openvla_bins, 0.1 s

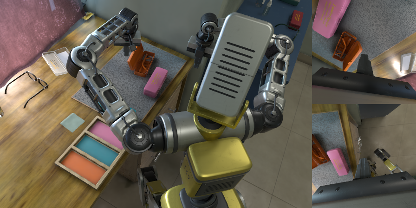R 175 -168 1169, -10 61 78, 92 35 -16, 0. L -132 -228 1217, -13 47 87, -99 0 -14, 0. Base. Camera 961, 10 -62 -78

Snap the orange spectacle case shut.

129 128 128 128 128 128 0 130 115 139 130 139 144 0 128 128 128
